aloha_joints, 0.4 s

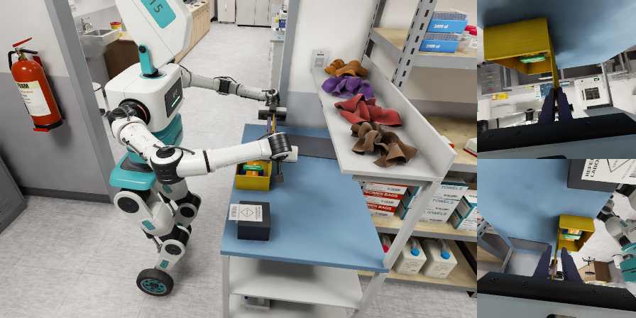R joints 92 47 -86 68 -48 80 -71, 558 -179 1022, -1 71 -70, -100 -1 0, 24. L joints 62 40 -60 77 -47 63 -74, 546 47 987, 2 -95 -32, 100 2 0, 7. Torso joints 335. Base. Camera 521 -1021 1621, -9 81 -58, 99 12 2
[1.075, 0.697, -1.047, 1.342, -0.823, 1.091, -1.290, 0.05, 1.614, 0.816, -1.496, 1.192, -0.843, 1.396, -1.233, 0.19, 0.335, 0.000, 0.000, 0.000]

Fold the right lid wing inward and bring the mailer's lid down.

[1.069, 0.698, -1.045, 1.345, -0.819, 1.088, -1.293, 0.00, 1.516, 0.810, -1.498, 1.215, -0.870, 1.312, -1.277, 0.00, 0.336, 0.000, 0.000, 0.000]
